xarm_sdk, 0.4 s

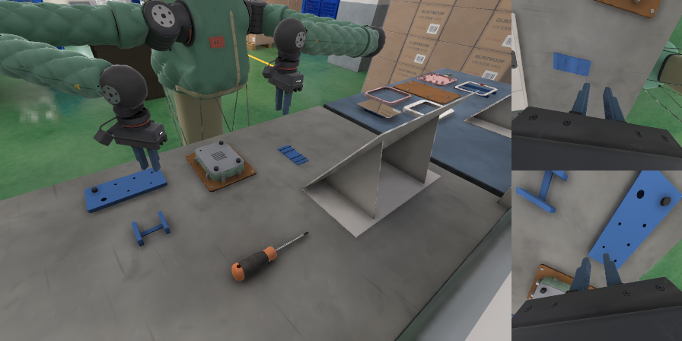R 505 -541 79, 0 0 -100, -82 -57 0, 24. L 588 -115 141, 0 0 -100, -99 17 0, 26. Camera 1042 -679 473, -54 54 -64, 69 72 3
right.set_servo_cartesian([504.6, -541.4, 79.1, 179.8, 0.1, -55.0])
right.set_gripper_position(188)
left.set_servo_cartesian([588.1, -115.1, 141.5, 179.9, 0.0, -99.6])
left.set_gripper_position(198)

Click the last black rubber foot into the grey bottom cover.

right.set_servo_cartesian([449.5, -633.1, 79.3, 179.8, 0.0, -55.1])
left.set_servo_cartesian([588.1, -115.6, 141.4, 179.9, 0.0, -99.6])
